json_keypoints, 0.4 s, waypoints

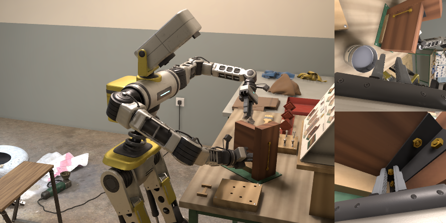R 453 181 893, 59 78 -19, 63 -30 71, 16. L 336 405 1007, 21 -74 -64, -29 -67 68, 24. Base. Camera 880 -1400 1667, -45 83 -33, 88 47 0
{"right": {"points": [381.6, 87.8, 916.3, 441.5, 186.9, 880.0, 464.4, 175.9, 905.9]}, "left": {"points": [311.1, 494.3, 1083.7, 329.9, 390.6, 1022.1, 342.5, 420.1, 992.0]}, "base": [0.0, 0.0, 0.000]}

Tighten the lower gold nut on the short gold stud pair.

{"right": {"points": [373.3, 91.9, 895.0, 450.0, 182.9, 871.1, 456.0, 180.0, 906.8]}, "left": {"points": [311.1, 494.6, 1082.3, 329.8, 390.9, 1020.8, 342.4, 420.4, 990.6]}}
